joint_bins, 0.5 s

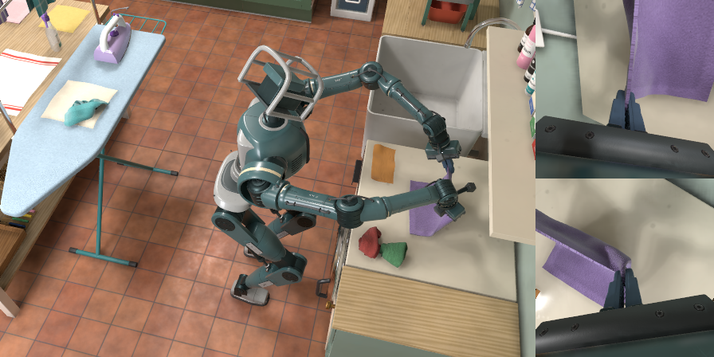R joints 106 17 -103 47 -66 69 -19, 678 -110 973, 31 31 -90, 73 -69 1, 4. L joints 114 15 -116 62 103 -59 -54, 672 85 975, 49 -10 -86, -85 16 -50, 3. Torso joints 283. Base. Camera 309 -1239 2458, -14 60 -79, 97 24 0

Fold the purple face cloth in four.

126 143 125 158 122 108 146 0 131 136 120 154 111 145 156 0 128 128 128 128
